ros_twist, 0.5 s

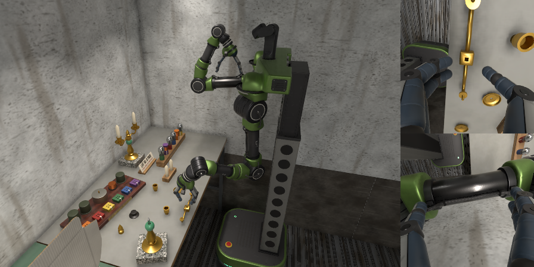R 269 -208 1389, 0 0 -100, 100 0 0, 126, tips 0 -75 146, 12 74 147, -12 74 147. L 348 408 874, 0 1 -100, 100 6 0, 46, tips 0 32 145, 12 -31 146, -12 -31 147. Base. Camera -22 1383 1854, 25 -83 -49, -96 -28 -1

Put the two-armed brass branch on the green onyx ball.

right_twist: {linear: {x: 0.000, y: 0.000, z: 0.000}, angular: {x: 0.00, y: 0.00, z: 0.00}}
right_gripper: {position: 0.126}
right_thumb: {thumb_x: 0.000, thumb_y: 0.000, thumb_z: 0.000}
right_index: {index_x: 0.000, index_y: 0.000, index_z: 0.000}
right_middle: {middle_x: 0.000, middle_y: 0.000, middle_z: 0.000}
left_twist: {linear: {x: 0.000, y: -0.001, z: -0.057}, angular: {x: 0.00, y: 0.00, z: 0.00}}
left_gripper: {position: 0.046}
left_thumb: {thumb_x: 0.000, thumb_y: 0.000, thumb_z: 0.000}
left_index: {index_x: 0.000, index_y: 0.000, index_z: 0.000}
left_middle: {middle_x: 0.000, middle_y: 0.000, middle_z: 0.000}
cmd_vel: {linear: {x: 0.000, y: 0.000}, angular: {z: 0.000}}
